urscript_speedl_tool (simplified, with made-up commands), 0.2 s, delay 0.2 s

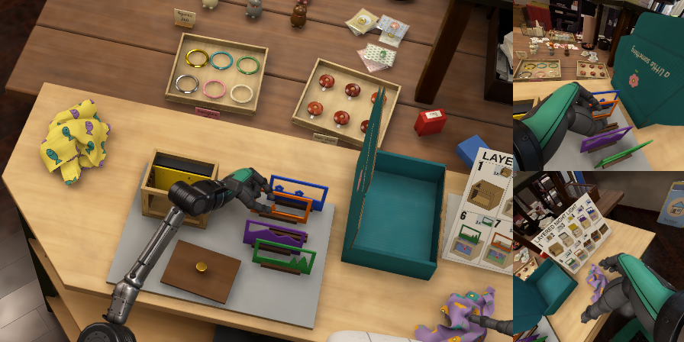R 575 1395 613, -39 65 65, 92 31 24, 96, tips 15 -12 123, 21 106 124, 4 106 125, -13 107 122, -28 104 102. L 161 1538 925, 73 67 -14, -20 1 -98, 8, tips 15 -30 125, 15 -64 126, 6 -44 74, -10 -40 66, -21 -39 60. Base. Camera 1694, 7 84 54, 100 -9 0

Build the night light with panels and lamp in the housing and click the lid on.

right: speedl(in_tool([0.000, 0.000, 0.000, 0.00, 0.00, 0.00]), a=5)
right: rq_move(0)
right: set_thumb([0.000, 0.000, 0.000])
right: set_index([0.000, 0.000, 0.000])
right: set_middle([0.000, 0.000, 0.000])
right: set_ring([0.000, 0.000, 0.000])
right: set_little([0.000, 0.000, 0.000])
left: speedl(in_tool([0.001, 0.062, 0.054, 0.04, -0.33, -0.10]), a=5)
left: rq_move(233)
left: set_thumb([0.000, 0.000, 0.000])
left: set_index([0.000, 0.000, 0.000])
left: set_middle([0.000, 0.000, 0.000])
left: set_ring([0.000, 0.000, 0.000])
left: set_little([0.000, 0.000, 0.000])
set_base([0.000, 0.000, 0.00])
